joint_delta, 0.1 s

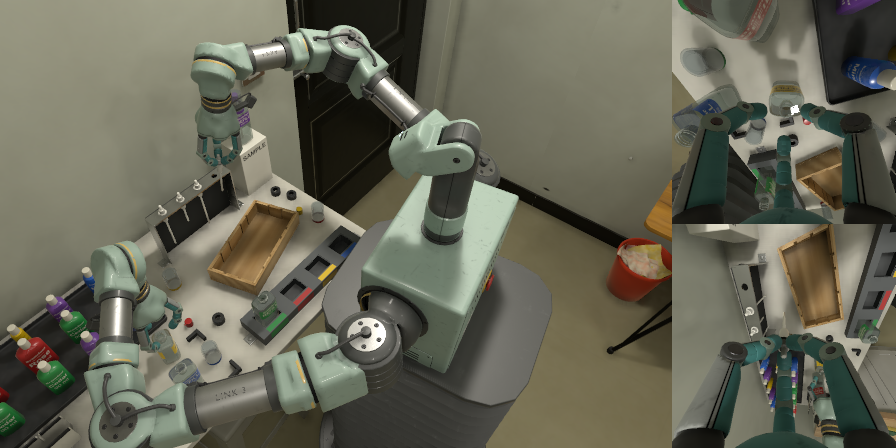R joints 114 17 -91 79 -113 114 69, 558 -47 1209, 16 5 -99, -72 69 -9, 8, tips 0 -11 147, 10 6 146, -11 7 147. L joints 83 51 -78 100 -134 120 10, 502 293 1013, 0 0 -100, 100 3 0, 44, tips 0 30 147, 26 -15 147, -26 -15 147. Torso joints 418. Base. Camera -90 533 1958, 33 -55 -77, -87 -50 -2

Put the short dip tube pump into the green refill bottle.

R516465496546555500283492t500510495i489494494m512492493 L500499500499500500499501t500500500i500500500m500500500 B500500500
